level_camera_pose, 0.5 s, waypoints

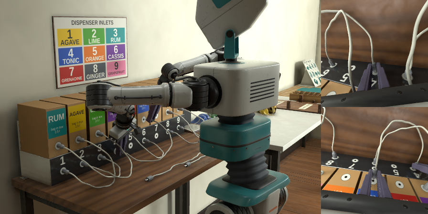R -49 442 1828, -35 90 25, -59 0 -81, 16. L -181 549 1674, -14 85 50, -56 35 -75, 16. Base. Camera 1451, 0 21 98, 100 1 0
R488611707465590525441500419016 L455637668486585550444535425016 B500500500

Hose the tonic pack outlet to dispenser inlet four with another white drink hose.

R488611707465590525441500419000 L451637671485585550444535425000
